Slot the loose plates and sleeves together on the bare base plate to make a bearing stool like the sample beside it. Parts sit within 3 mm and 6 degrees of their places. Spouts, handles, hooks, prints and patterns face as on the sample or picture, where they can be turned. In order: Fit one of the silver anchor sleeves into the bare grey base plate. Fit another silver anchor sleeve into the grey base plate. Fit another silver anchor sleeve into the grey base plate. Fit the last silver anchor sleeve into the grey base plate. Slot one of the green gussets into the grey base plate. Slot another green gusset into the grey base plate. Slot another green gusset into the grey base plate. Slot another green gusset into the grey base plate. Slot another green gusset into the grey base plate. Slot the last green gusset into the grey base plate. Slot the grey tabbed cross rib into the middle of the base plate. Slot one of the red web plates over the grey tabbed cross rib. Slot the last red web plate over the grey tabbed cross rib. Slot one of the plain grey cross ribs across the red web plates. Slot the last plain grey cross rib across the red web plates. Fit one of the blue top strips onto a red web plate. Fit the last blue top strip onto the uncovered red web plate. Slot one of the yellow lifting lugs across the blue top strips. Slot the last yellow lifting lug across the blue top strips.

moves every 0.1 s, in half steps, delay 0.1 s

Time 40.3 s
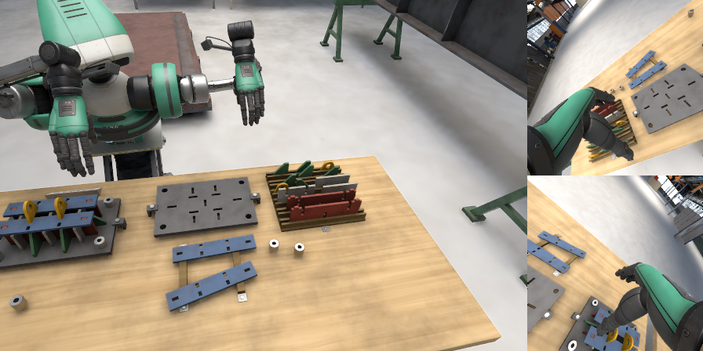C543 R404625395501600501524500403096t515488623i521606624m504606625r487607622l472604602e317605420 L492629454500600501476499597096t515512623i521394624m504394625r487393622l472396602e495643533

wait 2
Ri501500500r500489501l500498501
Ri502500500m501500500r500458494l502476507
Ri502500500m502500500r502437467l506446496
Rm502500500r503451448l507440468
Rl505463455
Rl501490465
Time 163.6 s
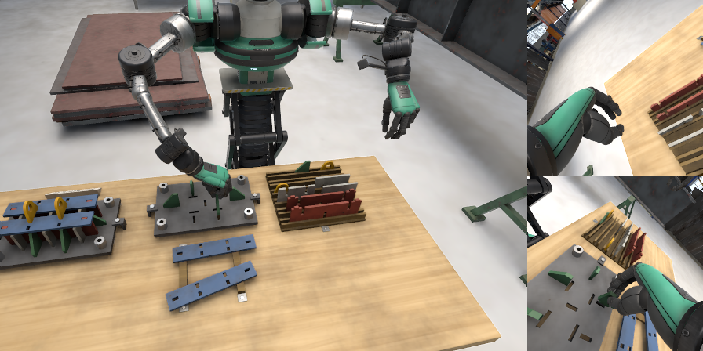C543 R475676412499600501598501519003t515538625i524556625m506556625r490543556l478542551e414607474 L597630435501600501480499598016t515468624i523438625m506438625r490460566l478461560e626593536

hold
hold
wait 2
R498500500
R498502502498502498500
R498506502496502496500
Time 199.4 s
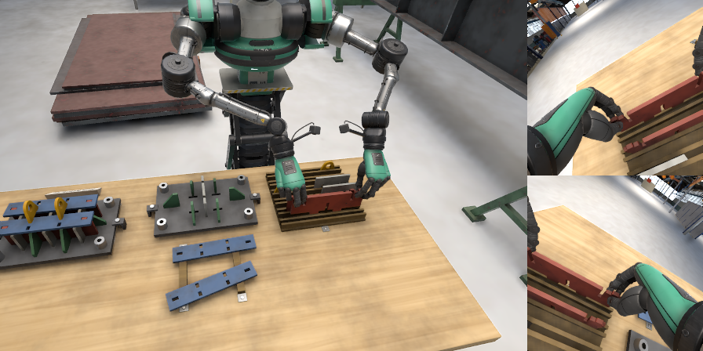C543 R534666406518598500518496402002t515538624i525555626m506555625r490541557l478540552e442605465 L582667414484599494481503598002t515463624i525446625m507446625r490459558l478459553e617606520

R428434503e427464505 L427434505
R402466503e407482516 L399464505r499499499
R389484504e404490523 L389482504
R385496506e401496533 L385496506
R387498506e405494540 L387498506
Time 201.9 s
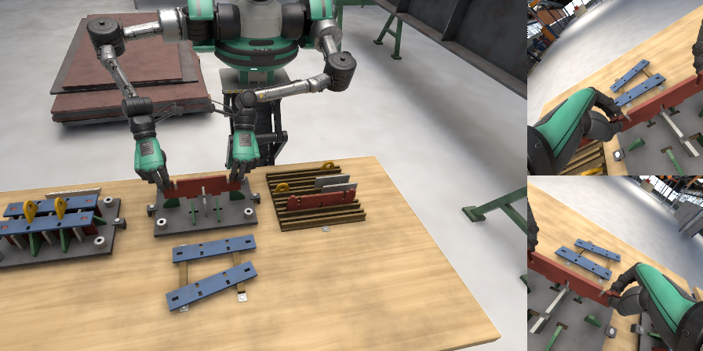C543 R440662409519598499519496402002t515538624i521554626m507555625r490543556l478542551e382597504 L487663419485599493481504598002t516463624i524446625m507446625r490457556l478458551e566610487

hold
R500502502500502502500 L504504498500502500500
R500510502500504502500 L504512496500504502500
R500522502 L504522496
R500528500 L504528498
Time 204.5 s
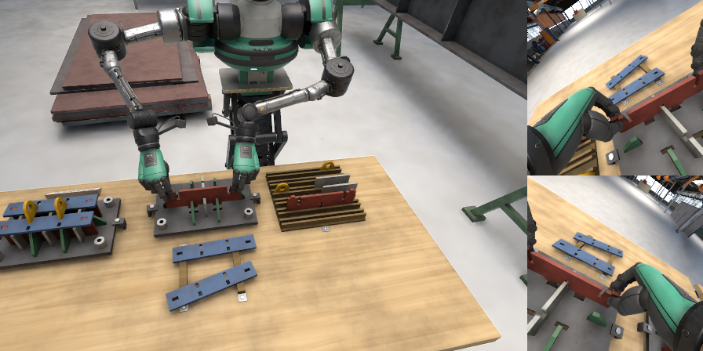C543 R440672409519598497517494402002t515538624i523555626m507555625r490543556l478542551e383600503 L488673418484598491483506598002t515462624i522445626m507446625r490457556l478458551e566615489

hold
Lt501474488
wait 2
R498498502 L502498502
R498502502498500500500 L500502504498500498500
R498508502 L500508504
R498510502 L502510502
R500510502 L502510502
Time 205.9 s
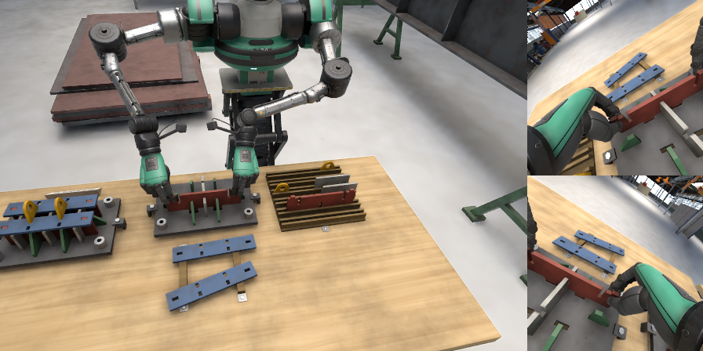C543 R440677409519598496517493402002t515538624i523555626m507555625r490543556l478542551e383600502 L488678418485598490483507598002t515462624i522445626m507446625r490457556l478458551e565617489

R498510502 L502510500t500475489
R498510502 L502510502
R500510502 L502510502
R500510502 L502510502
R498508502 L502508502
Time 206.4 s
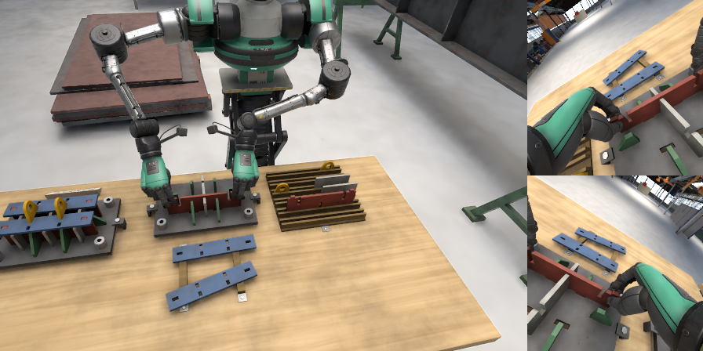C543 R440680409519598496517493402002t515538624i523555626m507555625r490543556l478542551e384602501 L488681418485598490483507598002t515462624i522445626m507446625r490457556l478458551e564618490

R498504502 L502504502
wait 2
Rt502523490i498487495m499490495 Lt500479491i499512495m499510494
Rt500509497i499495498m499496498 L502498502500498500500t500492497i500504498m499504498
Rt500499500i499500500m500501500 Lt500501500i500499500m500499500
Ri499501500m500501500 Lt500501500m500499500
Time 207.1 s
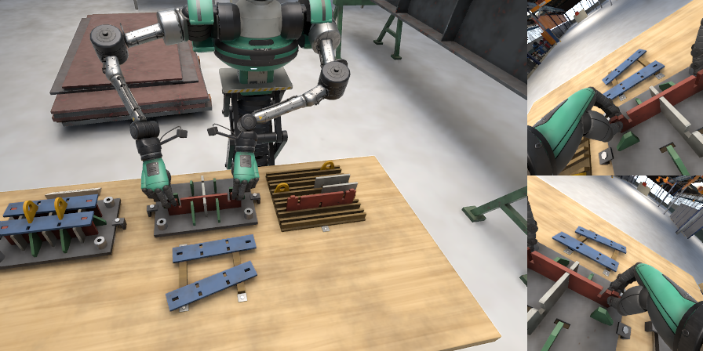C543 R440681409519598496517493402002t515538624i524555626m507556625r490543556l478542551e384602501 L488682418485598490483507598003t515463624i522445626m507445625r490457556l478458551e564619490

Rt500499500i500502500m500502500 Lt500501500i499499500m500498500
Rt500498500i500502500 Lt500502500i499498500m500498500
Rt500495500i500506500m500505500r500500501l500499501 Lt500505500i500494500m500494500r500500501l500500501
Rt500494500i500506499m500506500r500497503l501498503 Lt500505500i501494500r500500503l501502503
Rt500496500i500504499m500504500r500497504l501498505 Lt500503500r500501504l501503504
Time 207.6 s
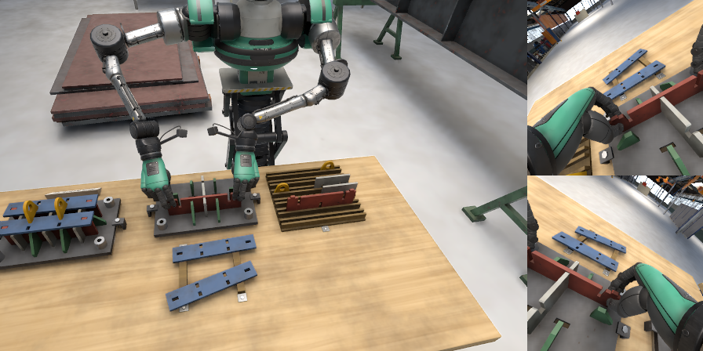C543 R440681409519598496517493402012t515533625i523561626m507561625r490543557l478542551e384602501 L488682418485598490483507598013t515468624i522440626m506440625r490458556l478458552e564619490

Ri500501499m500501500r500500505l500499503 Li502499500r500502506l501502505
R502490500r500500504l501499505 L500490500r500500504l500501504
R502474500 L500474500r500499503l500500503
R514454501r500500502l501499504 L512454501r500500502
R536438502r500500502l500500502 L534438504r500500502l501500502e542468495
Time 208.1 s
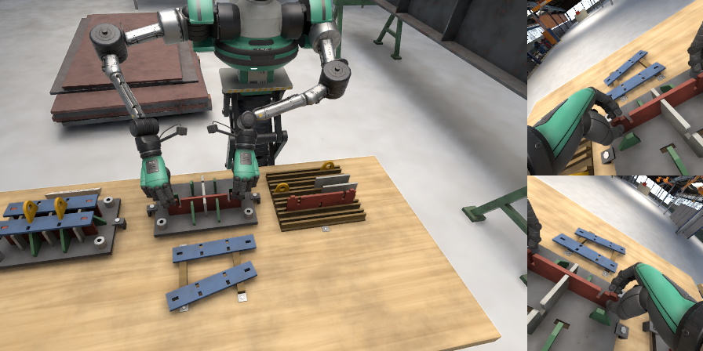C543 R440678409519598496517493402017t515531625i523563625m507563625r490541563l479539558e384601501 L488679418485598490483507598017t515470624i524437626m507437625r490458563l478461558e564618489

R566442505 L566442507e568468503
R592464506r500500502 L592462506r500501501e585476514
R608486507 L608486507502500500500r500501501e592486526
R614496508502500500500 L612496508e592490534
R612498508r500499501e544508443 L612498508502500500500e587490540
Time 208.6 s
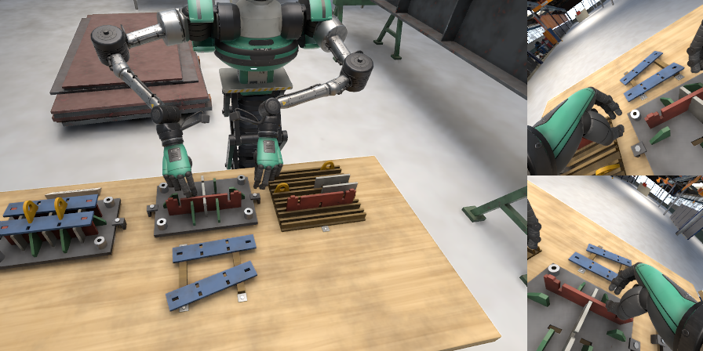C543 R459668410519598496517493402017t515530625i523563625m507563625r490541566l479539560e387601497 L507669420485598491482507598017t515470624i524438626m507437625r490459565l479461560e581612492

R612498508e550510441 L610496508e583490544
R610498508e556512442 L610498510502498500500e577488547
R612498510502500500500e562514444 L610496510e573486551
R612496508e568514447 L612496508e567484553
R612498508e572514449 L612498508502500500500
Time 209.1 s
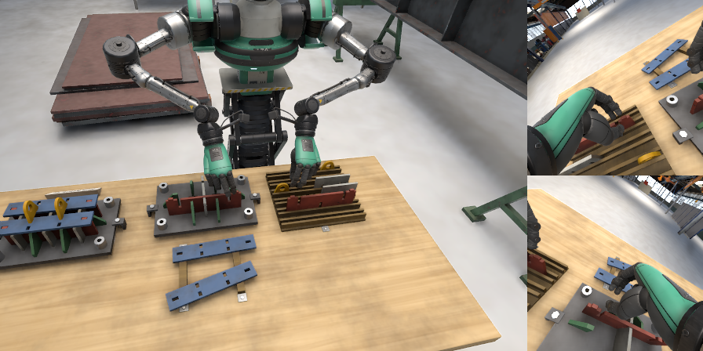C543 R490668413518598498517495402017t515530625i523563625m507563625r490540567l479539560e403604480 L538669422484598491481506598017t515470624i524438626m507437625r490459565l479461560e605609506

R610498508e575514453 L612498508
R610498510502498500500e583512456 L610496508
R610496508e589510460 L610496510502500500500
R610498508e591510466 L610498510
R604504507e588512474 L606504507502498500500
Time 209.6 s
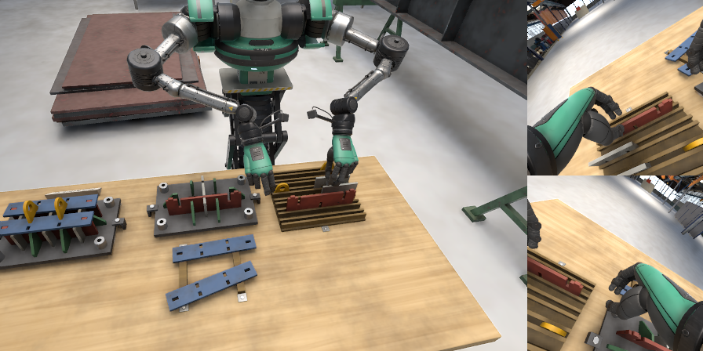C543 R515668415518598499518496402017t515530625i523563625m507563625r490540567l479539560e420607471 L563668425484598493481504598017t515470624i524438626m507437625r490459565l479461560e616605518

R594514508500500500500e583516482 L594514507
R568524507e565516490 L568524505
R536530502 L536530504
R510524501 L512524501
R500514500
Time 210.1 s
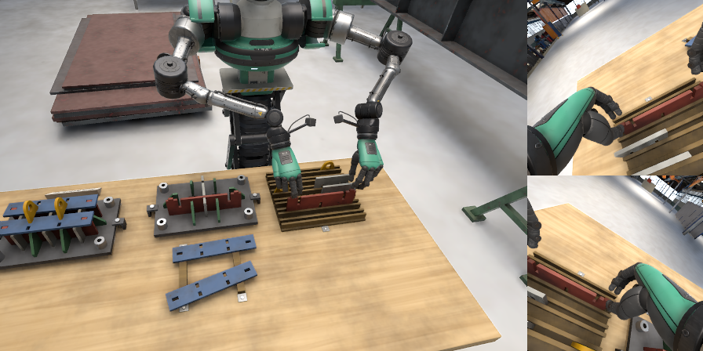C543 R532673416518598500518496402017t515530625i523563625m507563625r490540567l479539560e438610467 L580673426484598493481503598017t515470624i524438626m507437625r490459565l479461560e621604527

L498502500500500498500
hold
hold
hold
hold
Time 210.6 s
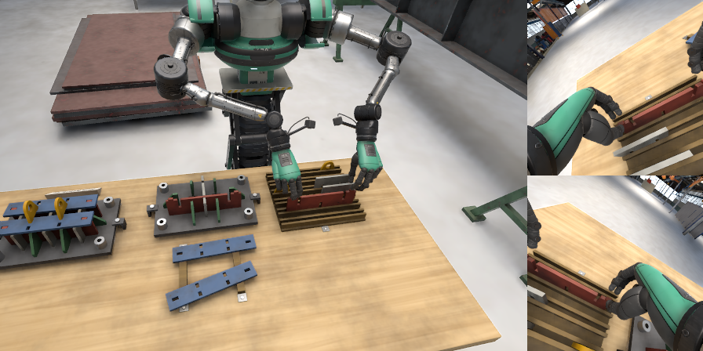C543 R533674416518598499518496402017t515530625i523563625m507563625r490540567l479539560e438611467 L580674426485599493481504598017t515470624i524438626m507437625r490459565l479461560e621605526

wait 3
L500498500
hold
hold
R500510500 L498512498
R500522502502500500500 L498524496500502502500
R500530502 L500532498
R500530500 L500532500
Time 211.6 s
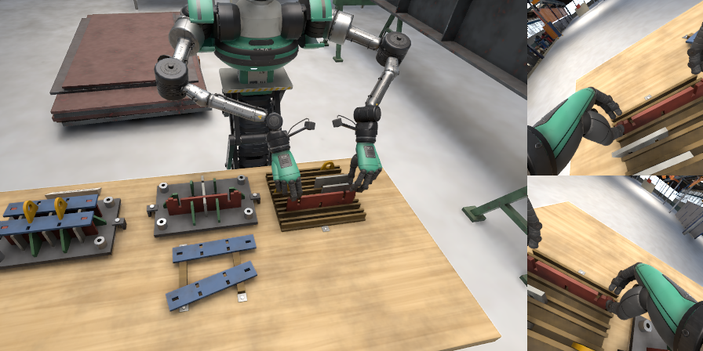C543 R532676416518598500518497402017t515530625i523563625m507563625r490540567l479539560e439613467 L580677425484599494481503598017t515470624i524438626m507437625r490459565l479461560e621606526

R500528500 L500530500
R500524500 L500526500
R500514502 L500516502
hold
hold
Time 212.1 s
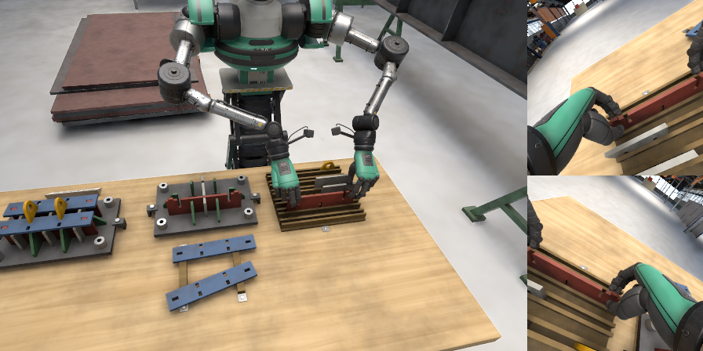C543 R532682416518598500518497402017t515530625i523563625m507563625r490540567l479539560e440615468 L580683425484598494482503598017t515470624i524438626m507437625r490459565l479461560e620609525

hold
R500500500t500506500i501496500m500495500 L500500500t500496501i500506500m500505500
R500502500 L500502500
Rt500506500i500496500m500495500 Lt500496500i500507500m500505500
Rt500505500i500495500m500495500 Lt500494500i500507500m500506500
R500500500t500505500i500495500m500495500 Lt500494500m500505500
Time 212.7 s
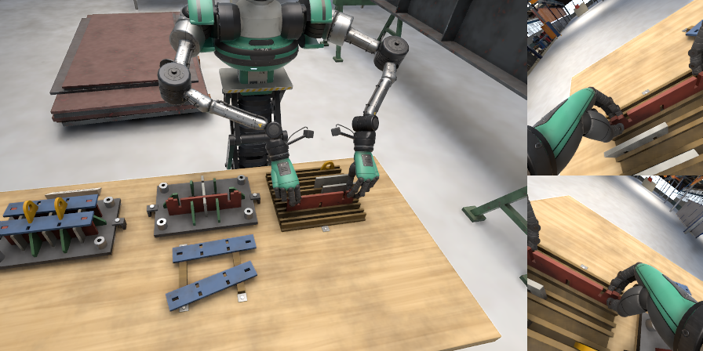C543 R532682416518598500518497402008t515536625i524559625m507558625r490540567l479539560e440616468 L580683425484598494482503598008t515466625i524443626m507442625r490459565l479461560e620609525

Rt500500499i500495500m500499500 Lt500499500i499501499m500506500
Rt500508497i499498499m499497498r500500499 Lt501488496i498508497m499505497l500500499
Rt502520493i498494497m499492496r500500497l500500498 Lt503477490i497513494m499509494r500500497l500500498
Rt503530487i497489495m499488493 Lt504469485i496517493m498513491l501500497
Rt504531485i497487494m499486492r500500497l501500497 Lm499513492r500500497
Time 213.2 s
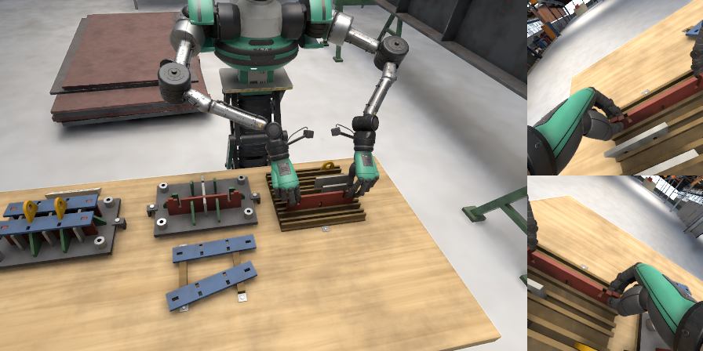C543 R533682416518598500518497402003t515538625i524556625m506556625r490540565l479539559e440616468 L580683425484598494482503598003t515463625i524446626m506446626r490459565l479461559e620609525

Rt504529486i497486494m499485492r500500497 Lr500500497l501499497
R500496500r500500497l501501497 L500496500t503472487
R500484500r500500497 L498486500r500500497l500500498
R500468500t503529486r500500497l500500498 L498468500r500499497l500500498
R500442500r500500497l500500498e491470491 L498442500
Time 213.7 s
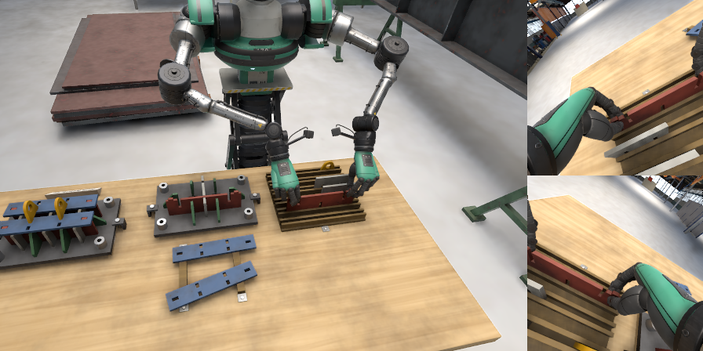C543 R532682416518598500518497402002t516539624i523556625m510555625r491540561l479540555e440616468 L580683425484598494481503598002t515463624i524446626m509446625r490460560l479460555e620609525

R500418502e489460491 L498420502r500499498l500499498
R498398502r499501498l500501498e485452491 L498398502
R490390503e476452494 L490388501
R462406505e454458501 L462404505r500499498l500499499
R427428507t504529486m495485492r500502499l500501499e427466511 L427428509
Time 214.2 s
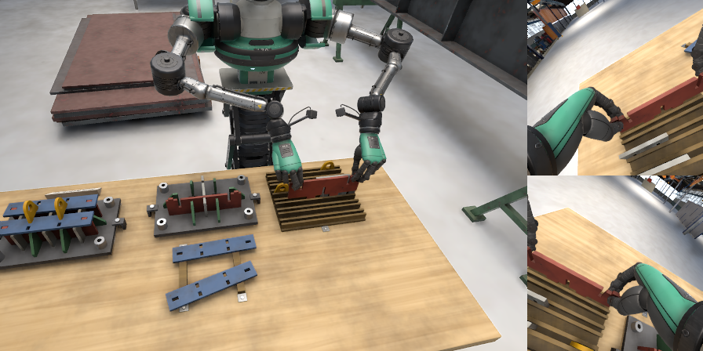C543 R532663416518598500518497402002t515539624i523556625m510555625r490540557l479541552e436606466 L580664425484598493481504598002t515463624i524446626m509446625r490459557l478460552e622602527

R399460509e404476523 L399460511
R385484512e395486535 L387484512
R381498512m504486493r500501499e395492545 L383496512
R383498512e402494551 L385496512
R385498512e406492560 L387496512e454502439
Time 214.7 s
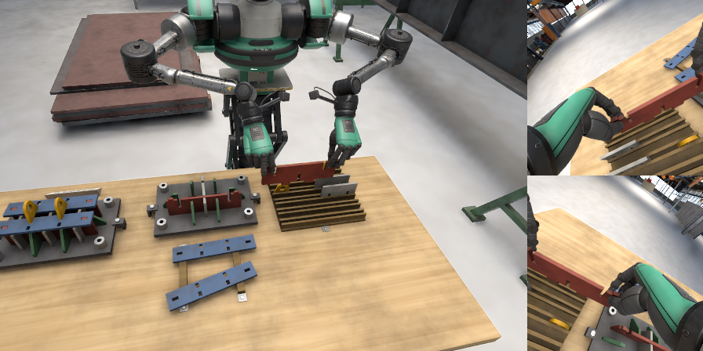C543 R509653418518598500518497402002t515539624i523556625m503556625r490542556l478542551e414601472 L556654427484599493481503598002t515463624i524446626m509446625r490458556l478459551e617601519

R385498514e411490566 L385498514t504471486r499499500l500499500e450502438
R383498514t503529486m497485492e417488572 L385496514e442504438
R383498514e422488577 L385496514e436508439
R385498514e430488581 L385494512e430506441
R385498514500500500500e438488584 L385496512e422506442
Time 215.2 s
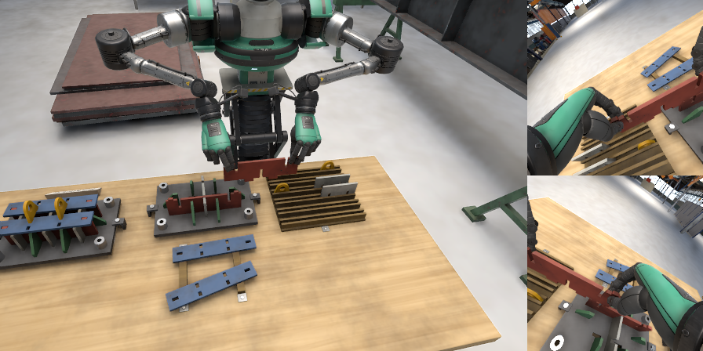C543 R480653421518598500518497402002t515539624i523556625m510555625r490543556l478542551e393599489 L528654430484599493481504598002t516463624i524446626m509446625r489457556l478458551e604602503

R385498512 L387496512e414506446
R385498512 L387498514e411506452
R387498512 L387498514e405506457
R391502514t504529486i498487494m495484491 L391502512498500500500e406506465
R409518512 L411518510e419512476
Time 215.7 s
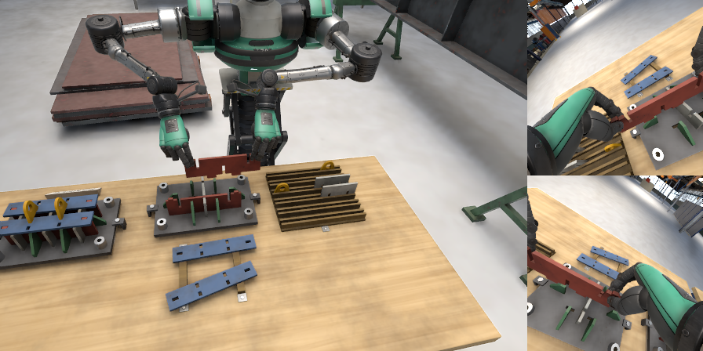C543 R451654424519598500518497402002t515539624i523556625m510555625r490543556l478542551e379596510 L499654433484599493481504598002t516463624i524446626m509446625r489457556l478458551e583603490

R433536509 L435534510e441520488
R466540506 L466540506e464520496
R488528501 L488528501
R500514500i497488495 L502516500
hold
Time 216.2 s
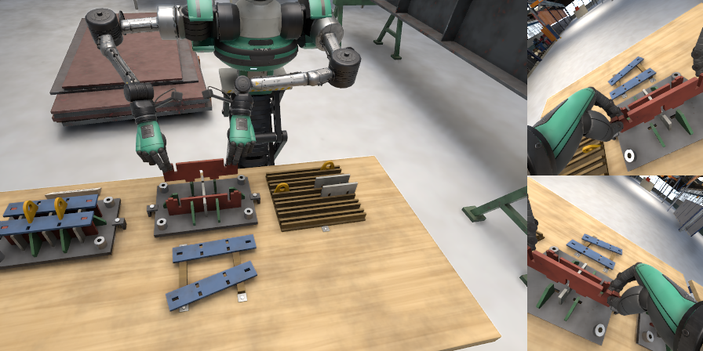C543 R437661425519598500518497402002t516539624i524556625m510555625r490543556l478542551e376595518 L484662434485599492481505598002t516463624i524446626m509446625r489457556l478458551e570608487

R502498502
hold
L500496502
hold
hold
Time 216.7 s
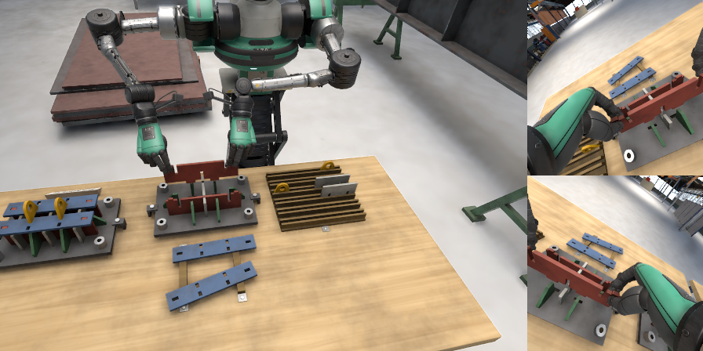C543 R437662425519598500518497402002t516539624i523556625m509555625r490543556l478542551e377595518 L484662434484598492481505598002t516463624i524446626m509446625r489457556l478458551e570608487

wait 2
R500496502m495483490 Li496515493m496513493
L502498502
hold
Li495515494m503510495
hold
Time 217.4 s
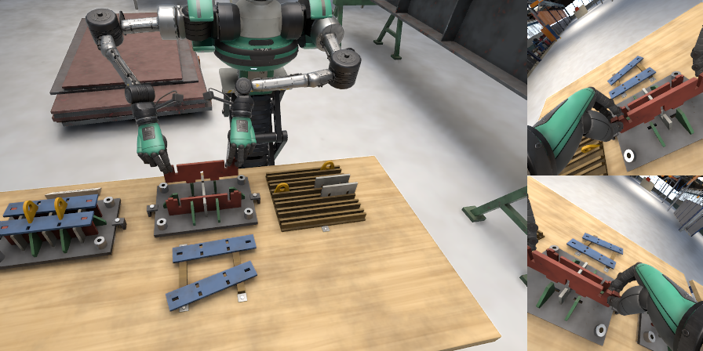C543 R437662425519598500518497402002t516539624i523556625m509555625r490543556l478542551e377595518 L485662435484598492481505598002t515463624i525447626m501447625r489457556l478458551e570608487

L502496502
R500500500 L502500502i496517493m500512494
R500506500498500500500 L502508500
R500516500 L502520500498500502500
R500526500498502502500 L500528500
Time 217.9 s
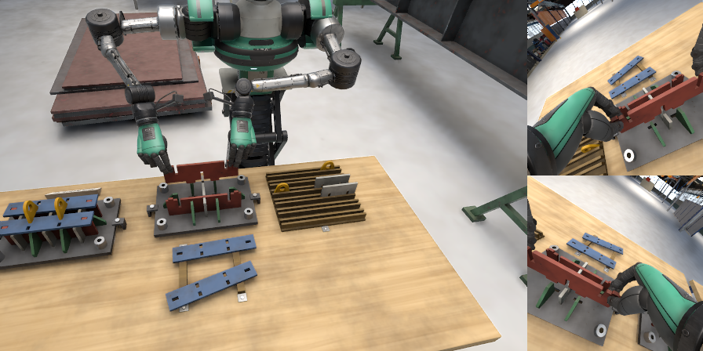C543 R437662425519598500518496402002t516539624i523556625m509555625r490543556l478542551e377595518 L485663434484598492481505598002t516463624i523446626m507446625r489457556l478458551e570608487

R500532500 L500532502t502472487m498513493
R500534502 L500532502
R500528502t504529486i498489495m495482489 L502528502
R500520502 L502522502
R500510500 L502512502
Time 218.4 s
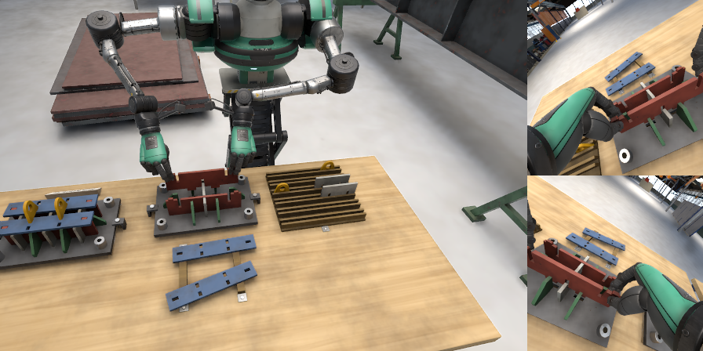C543 R437671425518598499518496402002t516539624i523556625m509555625r490543556l478542551e377596516 L485671434484598492481505598002t516463624i523446626m507446625r489457556l478458551e569613488

Rm497483490 Le496496498
hold
Ri498489496m498484492
Rm501487494
hold
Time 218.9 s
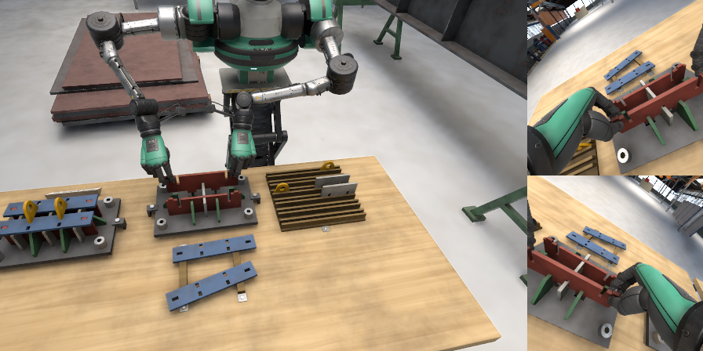C543 R437672425518598499518496402002t516539624i524556625m504556625r490543556l478542551e377597515 L485673434484598491481506598002t516463624i523446626m507446625r489457556l478458551e569613489

Rt504528487m501485492
Lt501472487
hold
Rm496482490
R502498504498500498500t502528487m496481489 L500498502498500500500
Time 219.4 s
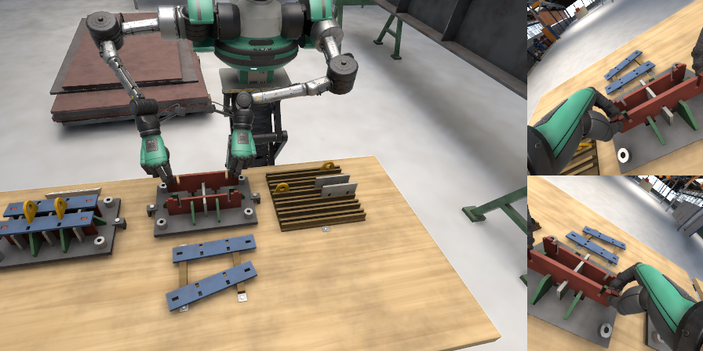C543 R437672425518598499517496402002t517539624i524556625m509556625r490543556l478542551e377597515 L485673434484598491481505598002t515463624i522446626m507446625r489457556l478458551e569613489

R502500504496500498500 L500500500496502500500
R500506504m497483490 L500504502
R500508502m500486492 L500508502
R500510502500502500500 L500510502
R500510502 L502510500
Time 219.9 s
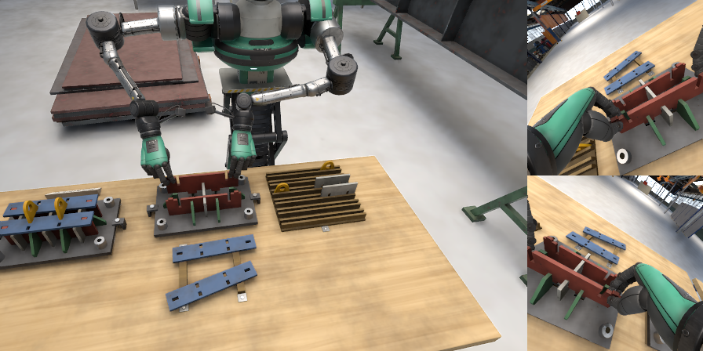C543 R437674425519598497517494402002t516539624i524556625m505555625r490543556l478542551e377597516 L485675434484598490482507598002t515463624i522446626m507446625r489457556l478458551e569614489

R500510500 L502510500
R500510500 L502510502
R500510502 L502510502t500472487i498516493
R500508502 L502508502
R500508500 L500508502i497515493e496498498
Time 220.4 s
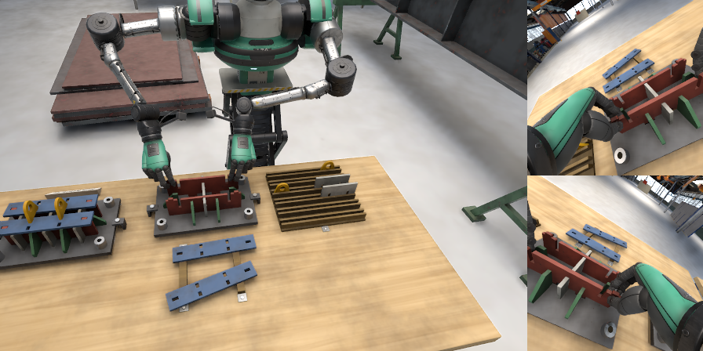C543 R437677425519598497517494402002t516539624i524556625m504556625r490543556l478542551e378597515 L485678434484598490482507598002t516463624i525446626m507446625r489457556l478458551e569615489

R500508500 L500508502i495512495
R500508500 L500508502
R500508502t502528487 L500508502
R500510502 L502510502i496514494
R500510502 L502508502
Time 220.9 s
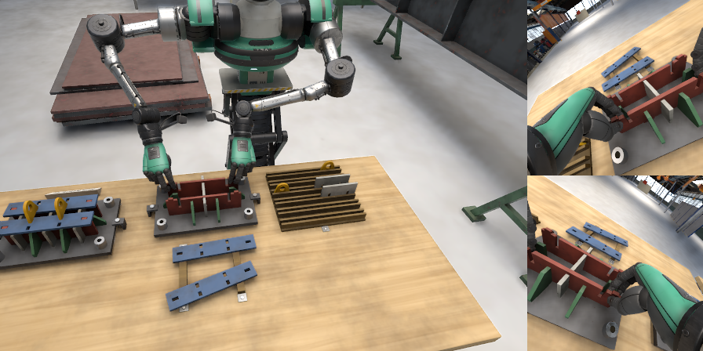C543 R437681425519598497517494402002t515539624i524556625m504556625r490543556l478542551e378598514 L485681434484598490482507598002t515463624i525446626m507446625r489457556l478458551e568616489

L502504502
hold
hold
Rt501527488 Lt500474489m498512494
Rt500513495i499495498m501493497 L500500500t500487495i498507497m499506497
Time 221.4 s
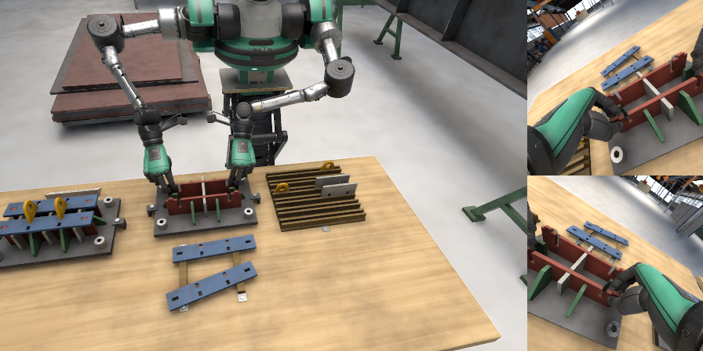C543 R437681425519598497517494402002t515539624i524556625m504556625r490543556l478542551e378599513 L485682435484598490482507598002t515463624i525446626m507446625r489457556l478458551e568617489

Rt500499500i500501500m500500501 L500498500t500501500i500499500m501500500
Rm500501500 Lm501499500
Rt500499500i500501500m499501500 Lt500501500i500498500m501498500
Rt500499500i500502500m499502499 Lt500501500i500498500m500498500
Rt500497500i500503500m499503499 Lt500502500i500497500m500497500
Rt500494500i500506500m501506499r500498503l500499501 Lt500506500i499492500m500493500r500500503l500500502
